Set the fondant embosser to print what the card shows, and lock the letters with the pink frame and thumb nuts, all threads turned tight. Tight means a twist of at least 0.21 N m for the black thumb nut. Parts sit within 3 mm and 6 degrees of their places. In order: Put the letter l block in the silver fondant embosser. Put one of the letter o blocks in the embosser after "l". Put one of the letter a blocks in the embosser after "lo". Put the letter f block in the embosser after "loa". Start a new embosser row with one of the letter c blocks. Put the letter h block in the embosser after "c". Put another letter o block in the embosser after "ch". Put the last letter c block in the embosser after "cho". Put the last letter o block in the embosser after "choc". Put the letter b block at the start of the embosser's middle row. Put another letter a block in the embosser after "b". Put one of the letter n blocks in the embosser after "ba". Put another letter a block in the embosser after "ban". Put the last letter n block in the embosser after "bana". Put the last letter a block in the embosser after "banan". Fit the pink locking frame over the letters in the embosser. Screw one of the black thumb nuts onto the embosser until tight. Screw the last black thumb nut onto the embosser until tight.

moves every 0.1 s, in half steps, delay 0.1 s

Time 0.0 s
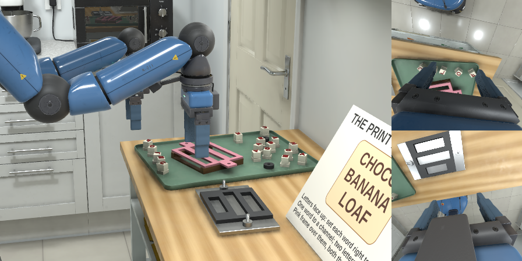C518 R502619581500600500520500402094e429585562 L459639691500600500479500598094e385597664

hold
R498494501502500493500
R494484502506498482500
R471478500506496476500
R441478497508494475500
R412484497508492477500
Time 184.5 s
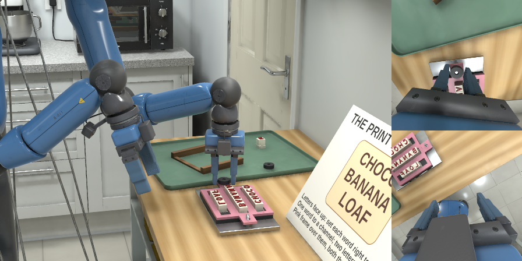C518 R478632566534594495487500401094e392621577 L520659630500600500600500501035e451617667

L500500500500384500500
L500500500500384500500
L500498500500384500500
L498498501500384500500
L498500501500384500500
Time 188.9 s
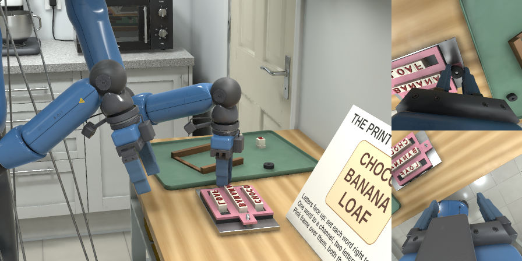C518 R478632566534594495487500401094e392621577 L520659630500600500540500592028e451617666

L500498500498616501500
L500498500500616500500
L500498500500616500500
L500498500500616500500
L500498500500618500500
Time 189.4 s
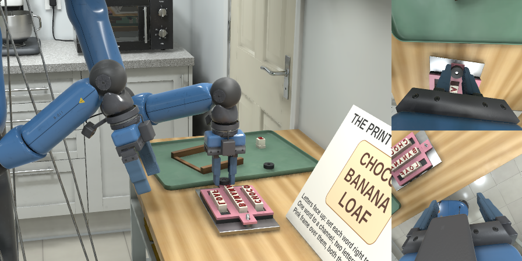C518 R478632566534594495487500401094e392621577 L520659630500600500600500506028e451617667

L500498500500618500500
L500498500500616500500
L500498500500616500500
L500498500498616501500
L500498500498614501510
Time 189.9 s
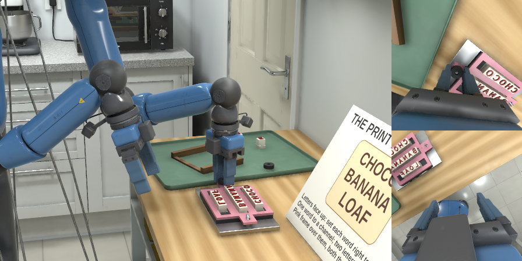C518 R478632566534594495487500401094e392621577 L520659630500600500550500413028e451617667

L500498500500596500507
L500498500500574500500
L500498500498542501500
hold
L498500501500502500500
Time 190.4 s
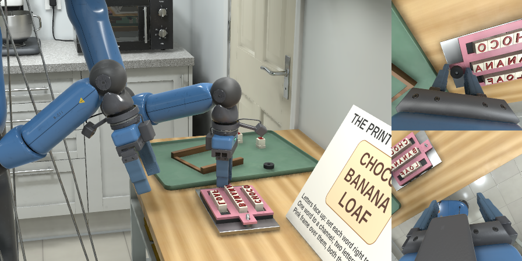C518 R478632566534594495487500401094e392621577 L520659630500600500475500403038e451617666

hold
hold
hold
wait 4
L500500500500476500500
L500500500500448500500
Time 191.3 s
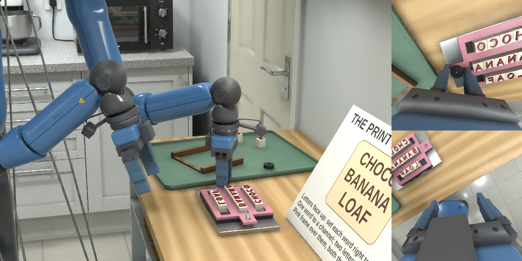C518 R478632566534594495487500401094e392621577 L520659630500600500474500404035e451617667

L500500500500420500500
L500500500500400500500
L500500500500390500500
L500500500500388500500
L500500500500388500500
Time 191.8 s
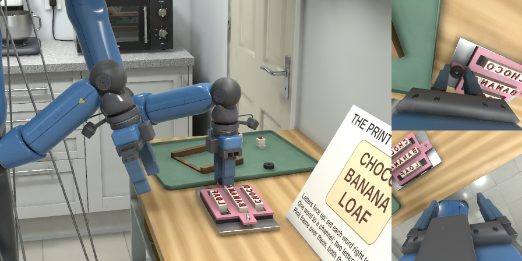C518 R478632566534594495487500401094e392621577 L520659630500600500549500413035e451617667

L500500500500388500500
L498498501501388502500
L498498501501388502500
L500500500500388500500
L500500500500386500500
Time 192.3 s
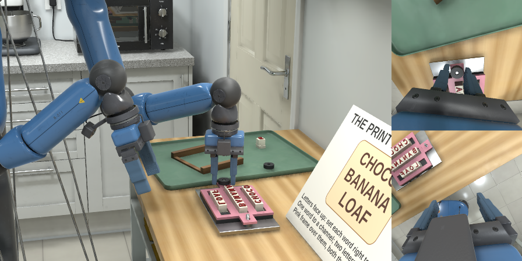C518 R478632566534594495487500401094e392621577 L520659630500600500600500501035e451617667

L500500500500386500500
L500500500500388500500
L500500500501388502500
L500498500501388502500
L500498500500388500500
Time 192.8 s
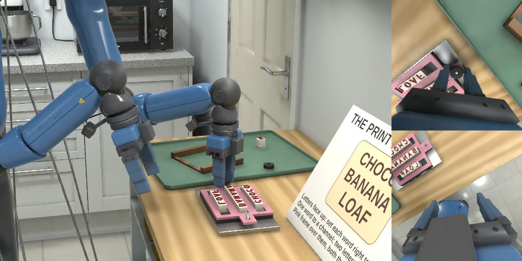C518 R478632566534594495487500401094e392621577 L520659630500600500547500588035e451617667

L500500500500388500500
L500500500500388500500
L500498500500386500500
L500500500500386500500
L500500500500388500500
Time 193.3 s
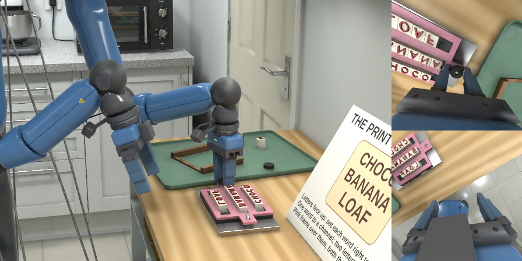C518 R478632566534594495487500401094e392621577 L520659630500600500445500583035e451617667

L498500501500388500500
L498500501500388500500
L500500500500388500500
L500498500500392500487
L500498500500412500500
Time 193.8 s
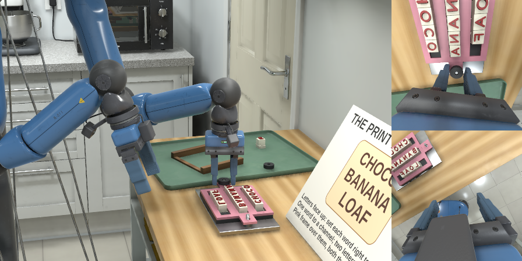C518 R478632566534594495487500401094e392621577 L520659630500600500400500492035e451617667

L500500500500436500500
L500500500500466500500
L500500500500488500500
hold
hold
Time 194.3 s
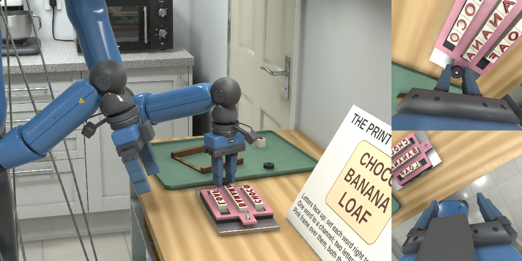C518 R478632566534594495487500401094e392621577 L520659630500600500417500444029e451617667

L500500500500502500490
hold
hold
L500500500500524500500
L500500500500552500500
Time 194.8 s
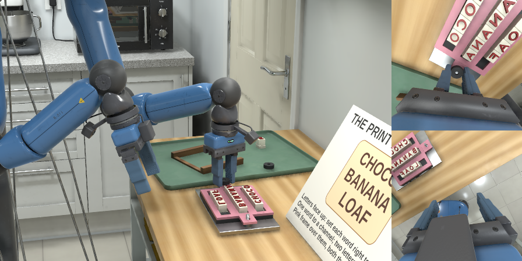C518 R478632566534594495487500401094e392621577 L520659630500600500417500445029e451617667

L500500500500580500500
L500500500500602500500
L500500500500612500500
L500500500500614500500
L500500500500614500500
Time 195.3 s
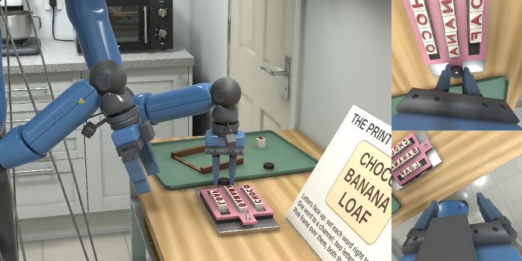C518 R478632566534594495487500401094e392621577 L520659630500600500402500520029e451617667

L500500500500614500500
L500500500500614500500
L500500500500614500500
L500500500500614500500
L498500501500614500500
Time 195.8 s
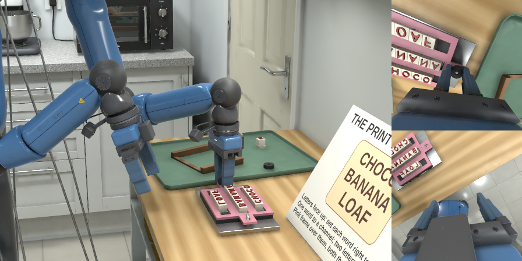C518 R478632566534594495487500401094e392621577 L520659630500600500472500596029e451617666

L498500501500614500500
L498500501500616500500
L498500501498614501500
L500500500498614501500
L500500500500616500500
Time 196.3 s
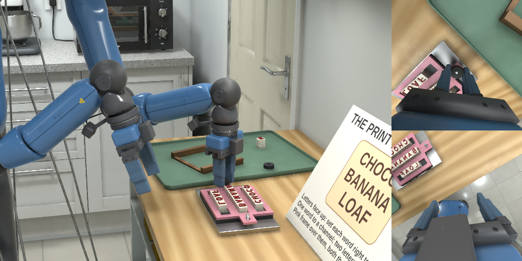C518 R478632565534594495487500401094e392621577 L520659630500600500572500570029e451617667

L500500500500610500500
L500500500500486500500
hold
L500500500500470500500
hold
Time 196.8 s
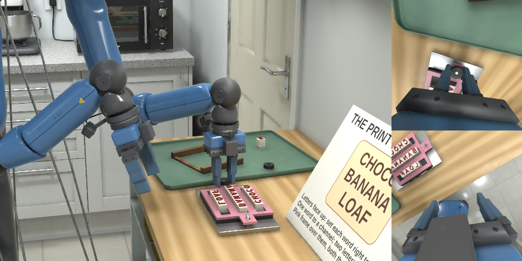C518 R478632566534594495487500401094e392621577 L520659630500600500593500537029e451617667

hold
L500500500500536500500
L500500500500568500510
L500500500500554500506
hold
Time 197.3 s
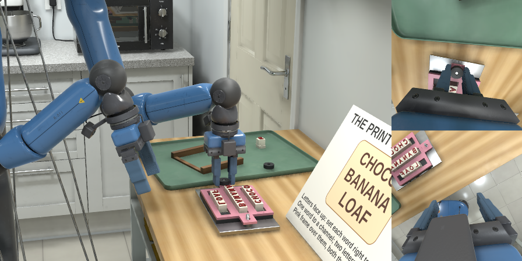C518 R478632566534594495487500401094e392621577 L520659630500600500599500515029e451617667

L500500500500506500500
L500498500
L500490500
L500480500500500500506
L501474502500498500500
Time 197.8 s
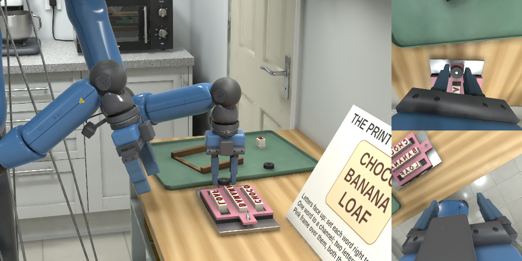C518 R478632566534594495487500401094e392621577 L520659630500600500600500506035e451617667

L506476509500494500500
L519486526500480500500
L537494546500462500500
L556500570500442500500
L570500591500428500500
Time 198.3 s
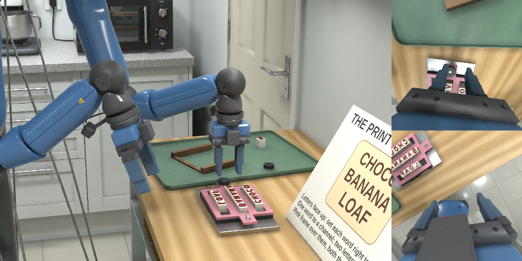C518 R478632565534594495487500401094e392621577 L525654635500600500598500521041e454616667

L577500602500420500500
L577500602502418499500
L576502598502422499500
L569506587500430500500
L551518565500446500500
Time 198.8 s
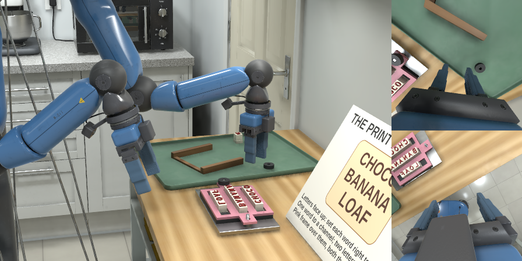C518 R478632566534594495487500401094e392621577 L545654662500600500559501581041e468611673

L532528543502464499500
L516522523502482499500
L506510507
L500502500
hold
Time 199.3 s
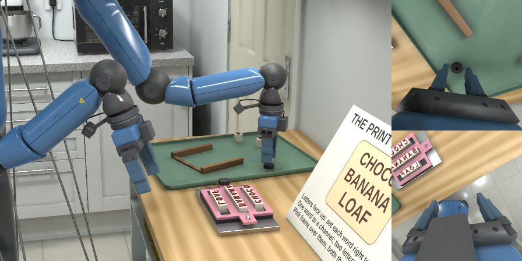C518 R478632566534594495487500401094e392621577 L553659672499600500532501595041e474608677

hold
hold
L500510500
L500518500501502498500
L500522500
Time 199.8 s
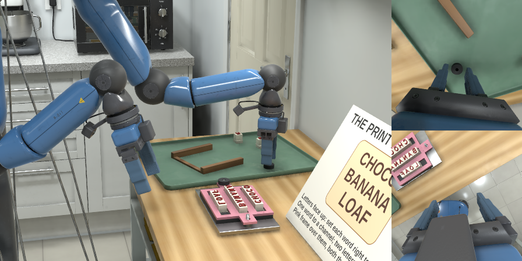C518 R478632566534594495487500401094e392621577 L553661672500600500532500595041e474608677

L500520500
L500512500
L500506500500500500482
hold
hold
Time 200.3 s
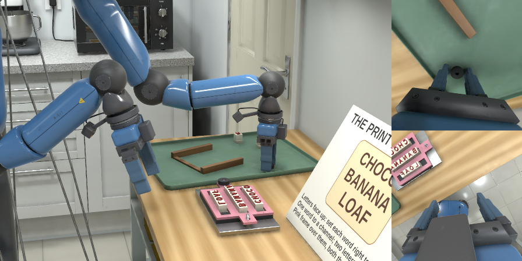C518 R478632566534594495487500401094e392621577 L553665672500600500533500594041e473608677

hold
L500500500
hold
L500498500500500500491
L500490500
L500480500
L500462500
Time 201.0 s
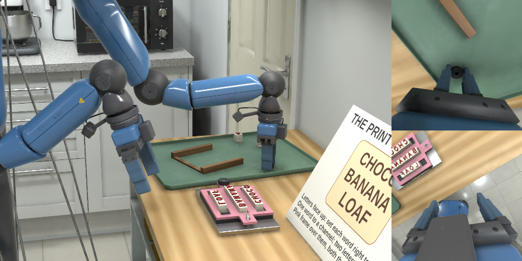C518 R478632566534594495487500401094e392621577 L553664672500600500533500594028e473608677

L499450498
L497462488500492500500
L492480471500478500500
L486492440500454500500
L478498409500430500500
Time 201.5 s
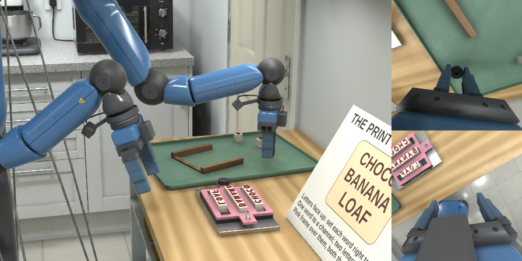C518 R478632566534594495487500401094e392621577 L553655669501600500525499597028e473608675

L473500391498416501500
L471500384498410501500
L470500380498408501500
L472500379498406501500
L472498379498406501500
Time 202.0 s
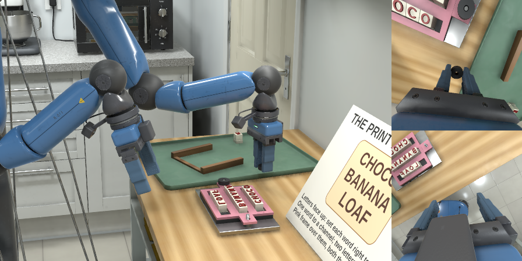C518 R478632565534594495487500401094e392621577 L545655640500600501450499587028e471609665

L472498379498406501500
L470500380500406500500
L470498380499406498500
L470498382498408499500
L473498383498410501500
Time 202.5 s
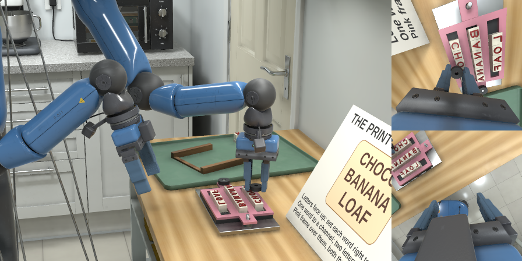C518 R478632566534594495487500401094e392621577 L537655607500600501401500516028e471604650

L474498389498412501500
L479500414498432499500
L487502445498456499500
L493502475500478500500
L498500492500492500500
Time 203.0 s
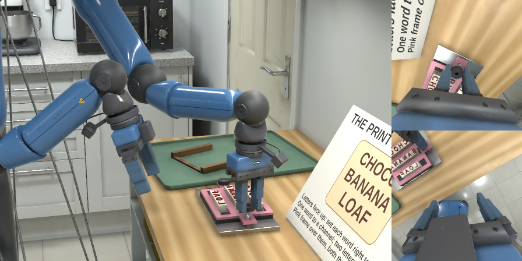C518 R478632565534594495487500401094e392621577 L531655581500600500413500450028e473596636

hold
hold
hold
hold
L500502500
L500506500
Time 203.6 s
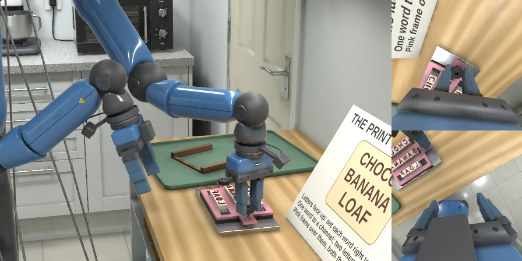C518 R478632565534594495487500401094e392621577 L531655580500600500415500447028e473595635

L500508500
L500508500
L500508500
L500514500
hold
